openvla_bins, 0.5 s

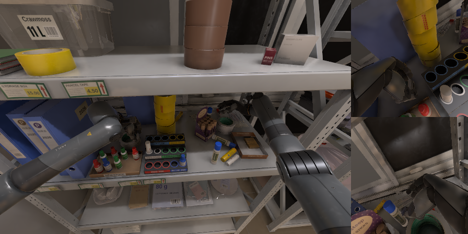R 271 -46 792, -85 30 43, 21 -56 80, 39, tips 17 19 124, 26 75 125, 6 74 124, -13 40 67. L -185 84 622, 17 80 57, -1 58 -81, 35, tips 17 -21 123, 26 -72 124, 6 -73 124, -13 -40 67. Base. Camera 1534, 0 -81 -58

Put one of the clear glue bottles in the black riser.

117 126 121 128 128 128 104 128 128 128 128 128 128 128 128 128 128 128 128 128 128 128 128 129 128 92 128 128 128 128 128 128 128 128 128 128 128 128 128 128 128
